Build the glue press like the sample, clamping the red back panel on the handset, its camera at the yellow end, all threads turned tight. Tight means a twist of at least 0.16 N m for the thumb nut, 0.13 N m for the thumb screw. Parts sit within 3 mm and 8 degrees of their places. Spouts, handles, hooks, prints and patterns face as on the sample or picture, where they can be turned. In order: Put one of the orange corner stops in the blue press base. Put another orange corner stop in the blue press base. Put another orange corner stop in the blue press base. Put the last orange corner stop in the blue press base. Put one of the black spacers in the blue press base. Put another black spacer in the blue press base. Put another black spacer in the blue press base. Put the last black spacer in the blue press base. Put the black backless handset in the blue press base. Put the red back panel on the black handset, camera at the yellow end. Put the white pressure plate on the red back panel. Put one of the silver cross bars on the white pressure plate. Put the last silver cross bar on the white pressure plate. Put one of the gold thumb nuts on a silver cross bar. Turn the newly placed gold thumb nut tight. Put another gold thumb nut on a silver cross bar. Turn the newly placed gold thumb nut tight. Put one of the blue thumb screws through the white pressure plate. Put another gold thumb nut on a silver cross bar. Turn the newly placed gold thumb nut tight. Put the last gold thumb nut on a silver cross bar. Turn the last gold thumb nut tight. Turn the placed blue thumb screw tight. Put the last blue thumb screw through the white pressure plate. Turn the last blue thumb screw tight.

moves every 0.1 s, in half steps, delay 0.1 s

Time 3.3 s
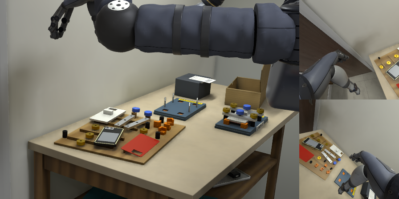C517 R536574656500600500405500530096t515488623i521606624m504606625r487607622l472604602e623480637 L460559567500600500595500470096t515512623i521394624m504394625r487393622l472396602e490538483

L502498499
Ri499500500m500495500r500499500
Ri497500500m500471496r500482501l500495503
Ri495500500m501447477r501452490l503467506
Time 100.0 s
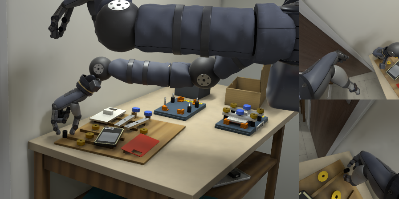C517 R445640611500600500401500489011t515528625i515564626m506544574r490541566l478539559e547587604 L461558566500600500595500470096t515512623i521394624m504394625r487393622l472396602e490538483

Rt500506500i501493500
Rt500506500i500494500
Rt500503500i500495500
Rt501504498i501494498m500500499
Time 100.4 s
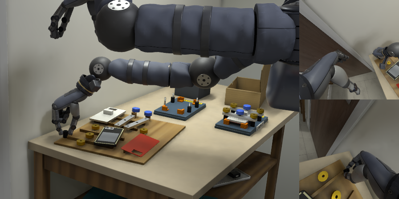C517 R445640611500600500401500489004t515532625i516559627m506544574r490541566l478539559e547587604 L461558566500600500595500470096t515512623i521394624m504394625r487393622l472396602e490538483

Rt501509497i502490496m500500497r500500498l500501498
Rt501513496i502488495r500500497l501500497
Rt501513496m500500497l501501497
Rt502514496i502488496m500500497r500500497l501501498
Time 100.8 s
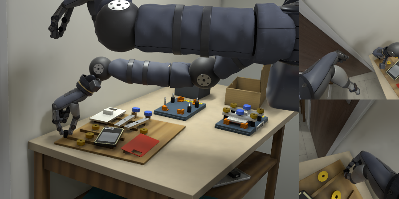C517 R445640611500600500401500489003t514532625i516556626m506544572r490541564l479539557e547587604 L461559566500600500595500470096t515512623i521394624m504394625r487393622l472396602e490538483

Rm500500497r500500497l501501498
Rt502513496m500500497l500500498
Rm500500497r500500497l500500498
hold
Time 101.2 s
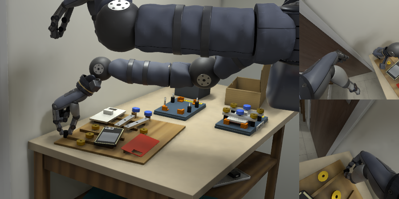C517 R445640611500600500401500489002t514533624i516557626m506544568r490540560l479540554e547587604 L461558566500600500595500470096t515512623i521394624m504394625r487393622l472396602e490538483

R501482502m500500497r500501497l500501498
R505454504500502500500
R516432518m500500497l500501498
R534426537500504500500t503512496m500501498r499501498
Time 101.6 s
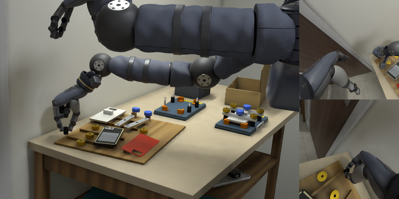C517 R445634611500600500401500489002t514533624i516557626m507544565r490541557l479541552e549587606 L460559566500600500595500470096t515512623i521394624m504394625r487393622l472396602e490538483

R551436555500506500500
R564456568e549514554
R569474577499504498500
R571488580499506498500
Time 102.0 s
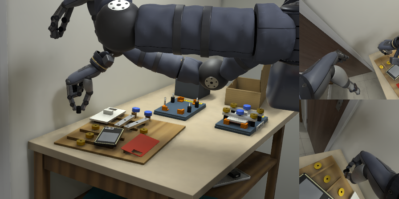C517 R457622624499600501400499493003t515533624i516557626m507545563r490542556l478542551e559591617 L461558566500600500595500470096t515512623i521394624m504394625r487393622l472396602e490538483

R571496580500506500500
R573500579500504500500
R573500579499504498500
R571500580499506498500
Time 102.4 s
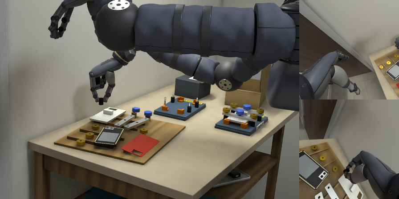C517 R473621642500600500400500497003t515533624i516557626m507545563r490542556l478542551e573593626 L461559566500600500595500470096t515512623i521394624m504394625r487393622l472396602e490538483

R571500580500506500500
R573500579500504500500
R573500579500504500500
R571500580500506500500
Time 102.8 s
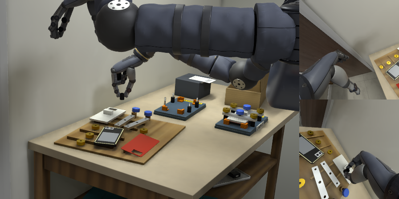C517 R489621659500600500400500501003t515533624i516557626m507545563r490542556l478542551e585593634 L461559566500600500595500470096t515512623i521394624m504394625r487393622l472396602e490538483

R571500580
R573500579499504498500
R573502579501506497500
R571504580502506499500
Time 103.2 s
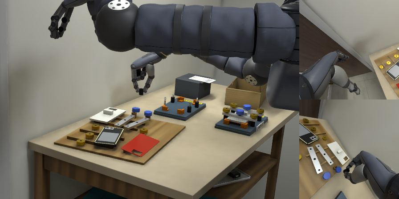C517 R505621677500600500400500504003t515533624i516557626m507545563r490542556l478542551e596590639 L461558566500600500595500470096t515512623i521394624m504394625r487393622l472396602e490538483

R570508578500506500500
R567514573
R553520559500504500500
R534524537
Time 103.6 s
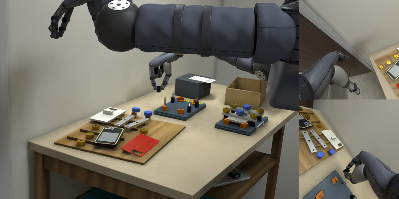C517 R519623693500600500400500508003t515533624i516557626m507545563r490542556l478542551e602587643 L461558566500600500595500470096t515512623i521394624m504394625r487393622l472396602e490538483

R519522518
R511518510
R506510506
hold
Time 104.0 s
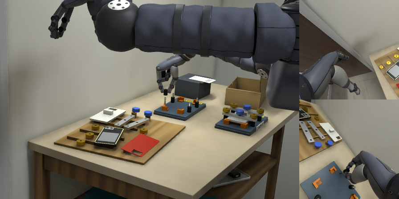C517 R523628697500600500400500509003t515533624i516557626m507545563r490542556l478542551e603587643 L461559566500600500595500470096t515512623i521394624m504394625r487393622l472396602e490538483

R500500500500502500500
hold
hold
hold
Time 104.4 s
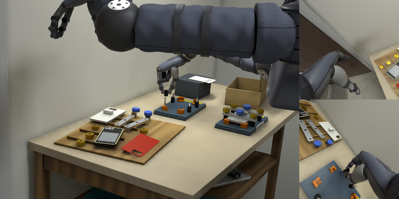C517 R524628698500600500400500510003t515533624i516557626m507545563r490542556l478542551e603587643 L461558566500600500595500470096t515512623i521394624m504394625r487393622l472396602e490538483

R499502498501500504500
R499502498503498508500
R499502498502498506500
R500504500
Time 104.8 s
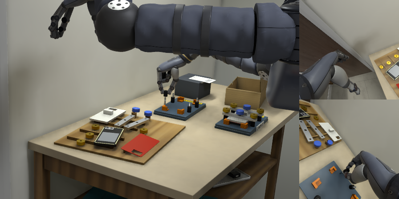C517 R523628697496600501400496509003t515533624i516557626m507545563r490542556l478542551e604588642 L461558566500600500595500470096t515512623i521394624m504394625r487393622l472396602e490538483

R500508500
R500510500
R500514500
R500518500
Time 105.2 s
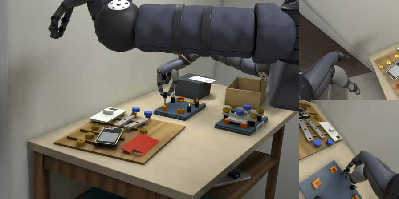C517 R523631698496600500400496509003t515533624i516557626m507545563r490542556l478542551e604588641 L461558566500600500595500470096t515512623i521394624m504394625r487393622l472396602e490538483

R500522500
R500526500
R499526498
R500522500
